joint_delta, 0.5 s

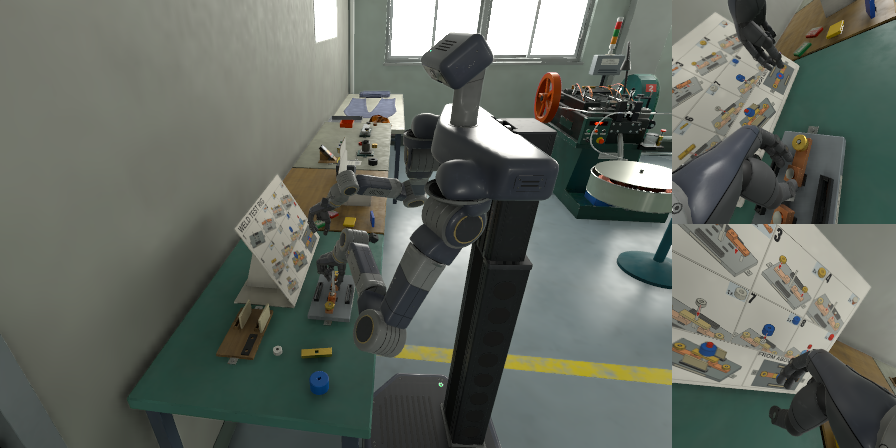R joints 88 42 -98 119 14 -85 54, 420 -316 113, 0 0 -100, 87 -50 0, 31, tips 15 24 124, 23 70 126, 6 70 126, -10 40 66, -21 39 59. L joints 21 33 -90 102 16 -66 28, 354 -96 51, 1 1 -100, -64 77 0, 24, tips 15 -27 124, 24 -66 126, 7 -66 125, -10 -40 65, -22 -39 59. Torso joints 622. Base. Camera 279 915 805, 6 -88 -47, -100 -6 -2

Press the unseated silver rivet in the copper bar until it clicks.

R500500500501500499500500t500501500i500500500m500500500r500500500l500500500 L442525551468530497502501t500500500i500500500m500500500r500500500l500500499 B500500500
